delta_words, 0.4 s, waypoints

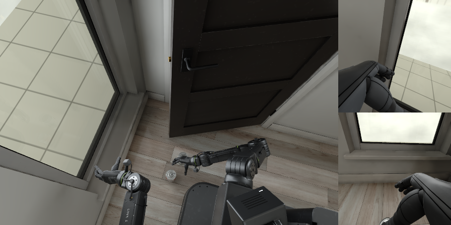R 76 1389 254, -37 80 -47, -77 2 64, 81, tips 13 -10 103, 18 89 104, 3 90 105, -11 90 102, -24 88 86. L -248 932 192, -30 62 73, 92 -2 40, 81, tips 13 10 103, 18 -89 104, 3 -90 105, -11 -90 102, -24 -88 86. Camera 1741, 1 91 42, 100 -1 0

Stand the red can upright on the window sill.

R down 101i500500500m500500500r500500500 L down 101 tipaway 0
